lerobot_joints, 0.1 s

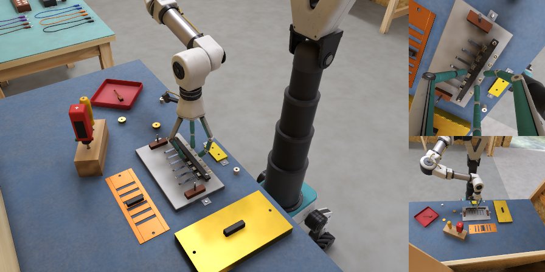R joints 74 34 -109 118 62 -72 -83, 443 -46 54, 2 3 -100, -100 10 -2, 45, tips 0 -35 199, 22 14 199, -22 13 199. Torso joints 526. Base. Camera 885 592 808, -45 -59 -67, -79 61 0
{"j1.pos": 73.7, "j2.pos": 33.5, "j3.pos": -108.6, "j4.pos": 117.9, "j5.pos": 62.4, "j6.pos": -71.6, "j7.pos": -83.3, "grip.pos": 25, "thumb_x.pos": 0.0, "thumb_y.pos": -35.2, "thumb_z.pos": 199.1, "index_x.pos": 21.5, "index_y.pos": 13.5, "index_z.pos": 199.2, "middle_x.pos": -21.8, "middle_y.pos": 13.1, "middle_z.pos": 199.1, "t1.pos": 526.4, "forward.pos": 0.0, "left.pos": 0.0, "turn_left.pos": 0.0}

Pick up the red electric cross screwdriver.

{"j1.pos": 78.5, "j2.pos": 35.6, "j3.pos": -106.1, "j4.pos": 119.8, "j5.pos": 68.4, "j6.pos": -74.1, "j7.pos": -82.8, "grip.pos": 44, "thumb_x.pos": 0.0, "thumb_y.pos": -50.2, "thumb_z.pos": 199.1, "index_x.pos": 37.7, "index_y.pos": 21.4, "index_z.pos": 199.2, "middle_x.pos": -37.5, "middle_y.pos": 22.1, "middle_z.pos": 199.0, "t1.pos": 526.6, "forward.pos": 0.1, "left.pos": 0.1, "turn_left.pos": 0.0}
